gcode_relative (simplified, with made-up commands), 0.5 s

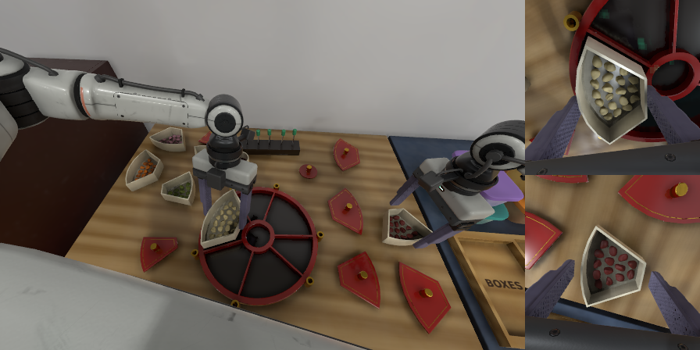R 448 -280 812, 0 0 -100, 94 33 0, 104. L 344 168 819, -29 4 -96, -13 -99 0, 88. Base. Head 14 52. Camera 143 19 1277, 60 15 -78, 25 -97 0

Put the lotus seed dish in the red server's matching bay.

T1 G91 G1 X0.1 Y0.3 Z-16.6 A0.1 B-0.4 C0.0 S104.0
T2 G91 G1 X-0.2 Y0.2 Z-15.9 A0.0 B0.0 C0.0 S77.0
